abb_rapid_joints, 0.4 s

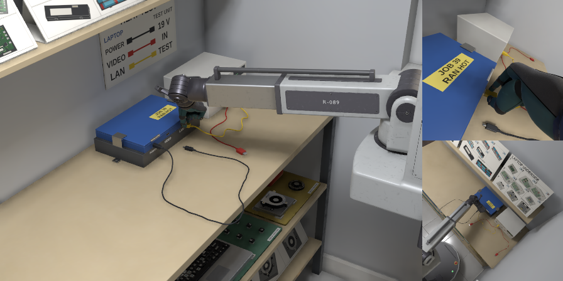R joints -11 83 198 -40 -80 112, 775 18 72, 26 0 -97, 0 -100 0, 0, tips 10 36 120, 16 59 122, 7 33 70, -8 29 64, -17 31 56. Torso joints 692. Base. Camera -300 1497 1074, 47 -72 -51, -84 -54 -2
MoveAbsJ [-11.0,83.1,198.2,-39.8,-79.6,112.4], vmax, fine, tool0;
g_MoveTo 0.0;
Set_thumb [10.3,36.3,120.3];
Set_index [16.2,59.0,121.7];
Set_middle [6.8,32.7,70.0];
Set_ring [-7.5,29.1,63.8];
Set_little [-17.0,30.8,56.5];
Set_torso [692.4];
Set_base [0.0,0.0,0.0];

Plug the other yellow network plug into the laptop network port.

MoveAbsJ [-11.2,83.1,204.4,-39.8,-79.4,112.4], vmax, fine, tool0;
Set_thumb [19.6,70.0,102.1];
Set_index [24.2,21.7,101.6];
Set_middle [6.8,32.7,69.8];
Set_ring [-7.7,29.3,62.6];
Set_little [-16.1,30.6,57.4];
